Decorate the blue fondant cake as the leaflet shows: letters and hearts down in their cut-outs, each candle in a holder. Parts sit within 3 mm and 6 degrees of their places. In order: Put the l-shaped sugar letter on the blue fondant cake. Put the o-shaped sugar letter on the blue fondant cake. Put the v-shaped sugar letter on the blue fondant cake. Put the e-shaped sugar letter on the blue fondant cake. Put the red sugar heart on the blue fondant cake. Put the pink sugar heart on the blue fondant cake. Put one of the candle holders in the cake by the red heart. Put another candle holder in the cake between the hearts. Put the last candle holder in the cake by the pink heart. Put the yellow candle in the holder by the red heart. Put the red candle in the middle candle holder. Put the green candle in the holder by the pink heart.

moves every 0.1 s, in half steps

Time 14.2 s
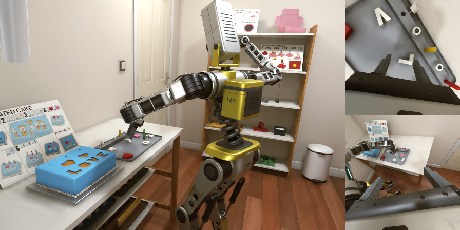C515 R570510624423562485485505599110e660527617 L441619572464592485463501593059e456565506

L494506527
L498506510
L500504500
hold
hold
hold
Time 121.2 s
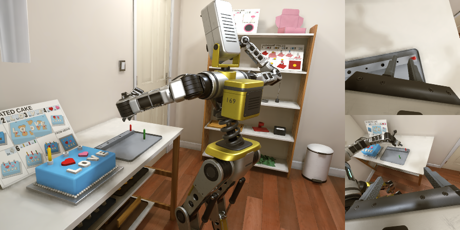C515 R570510624423562485485505599110e659528617 L433602600463584538572500569030e453559507

L523526564502522500500
L514524538502518500500
L506520518502512500500
L503514507
L500508502500502500500
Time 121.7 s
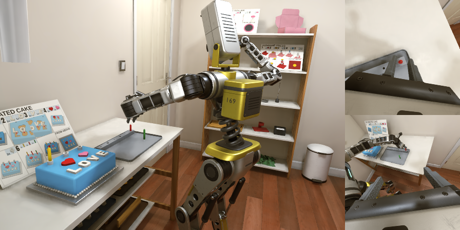C515 R570510624423562485485505599110e659528617 L437608611468584544581500558030e456561514

hold
hold
L500500498
hold
hold
L498508500
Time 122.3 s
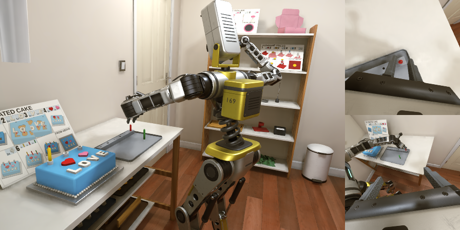C515 R570510624423562485485505599110e659528617 L437609610468584544581500558030e456561514

L496520499500498500500
L498534500
L500544500
L500538500
L500526500
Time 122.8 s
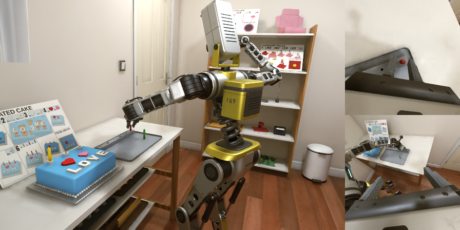C515 R570510624423562485485505599110e659528617 L436617610468584544581500559030e458564514

L500512500
L500504500
hold
hold
L500500500500500500470
hold
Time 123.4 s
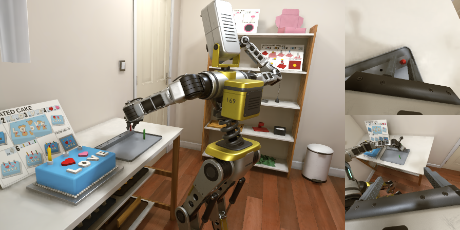C515 R570510624423562485485505599110e659528617 L436619610468584544581500559015e458565515

hold
hold
hold
hold
L500490500
L500478500
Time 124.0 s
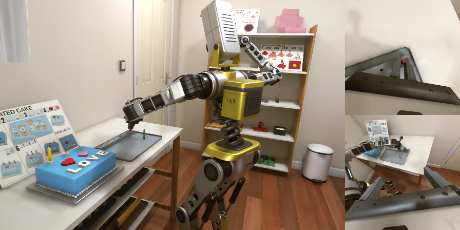C515 R570510624423562485485505599110e659528617 L436618610468584544581500559010e458565515

L500468500
L499462496
L491460476500496500500
L482462451500492500500e478478457
L474464429500488500500
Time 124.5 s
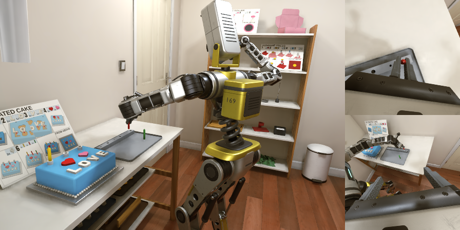C515 R570510624423562485485505599110e660528617 L434607603466584543578500562011e454560509

L469468414500484500500
L467474405498484500500
L467476403498484500500
L467478405500484500500
L467480405500484498500
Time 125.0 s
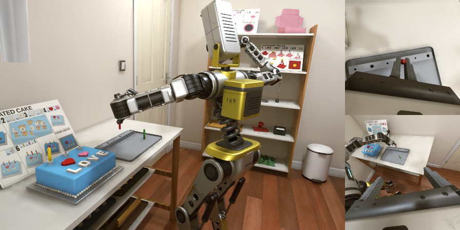C515 R570510624423562485485505599110e660528617 L425600577460584537568500574011e451555486

L467480403498484498500
L467482403498484500500
L465482405500484500500
L465484405500484500500
L465484403500484500500
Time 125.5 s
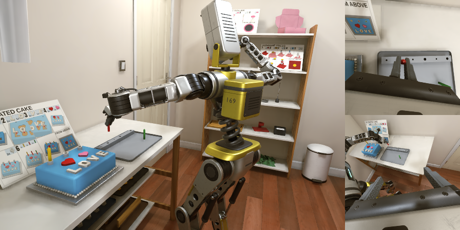C515 R570510624423562485485505599110e660528617 L415595550455584530556500583011e454545464

L467484403500484500500
L467484403498484500500
L465486403498484500500
L465488403500484500500
L466488401500484500500
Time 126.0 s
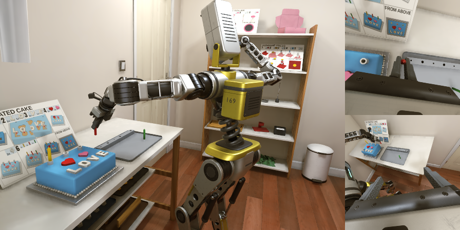C515 R570510624423562485485505599110e660528617 L406591522451584523542500591011e463532447

L468488401500484500500
L465490403500484500500
L465492403498484500500e535466469
L465492403500484500500e532474474
L465494403500484500500
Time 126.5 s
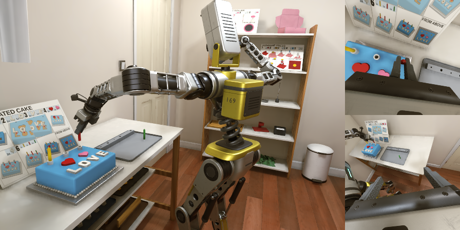C515 R570510624423562485485505599110e660527617 L397588495448584515528500596011e472521438

L467498403500484500500
L473504417500484500500
L479510436498484500500
L486514460498486500500
L494518480500490500500
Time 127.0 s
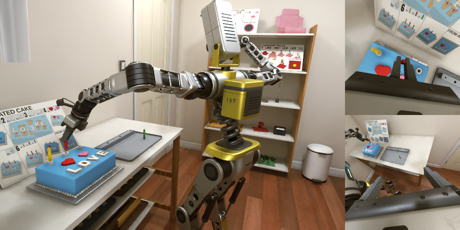C515 R570510624423562485485505599110e660527617 L391590477447584507514500599011e476517436

L497512493
L500506500
hold
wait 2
L500502500
L500508500
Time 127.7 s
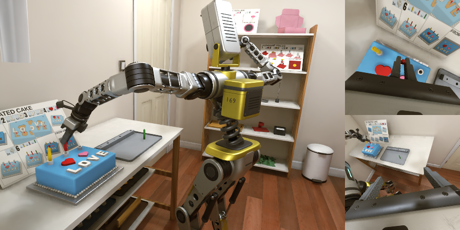C515 R570510624423562485485505599110e660527617 L391592477446584507513500599011e475518436

L500510502502500502500
L500510502
L500510500
L500512500
L500512500
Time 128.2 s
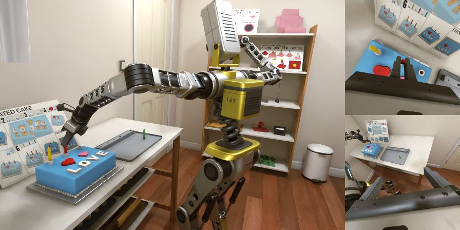C515 R570510624423562485485505599110e660527617 L391595477445583508513500599011e475518436

L500512500
L500510500
L500510500
hold
L500502500
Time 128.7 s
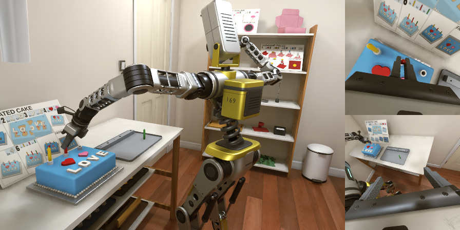C515 R570510624423562485485505599110e660527617 L391598477445584507513500599011e474519437

hold
hold
L500502500500500500516
hold
hold
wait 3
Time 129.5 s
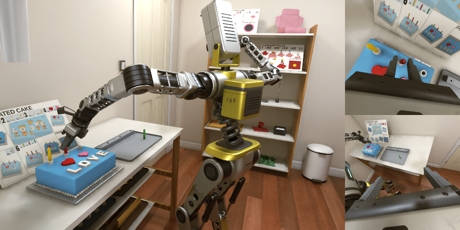C515 R570510624423562485485505599110e660527617 L391598477445583507513500599027e474519437

L500488500500500500503
L500478500
L500468500
L502460502500502500500
L510458519500504500500
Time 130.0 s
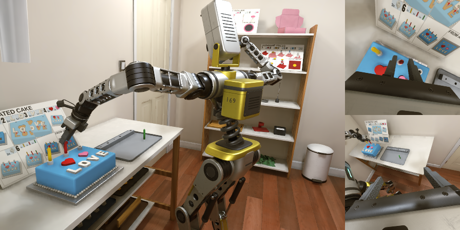C515 R570510624423562485485505599110e660527617 L391590478445583508514500599030e476517436

L523462538500506500500
L540476564500510498500
L552490583500512498500
L556502592498514498500e487518505
L556506592498514498500e479526510
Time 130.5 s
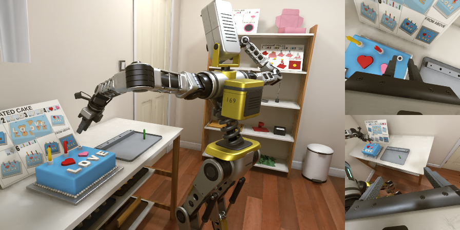C515 R570510624423562485485505599110e660527617 L404586498448584513525500597030e476518436

L556508592500514500500
L558508592500514500500
L558512592500514498500
L557512590500514498500
L557514590500512498500
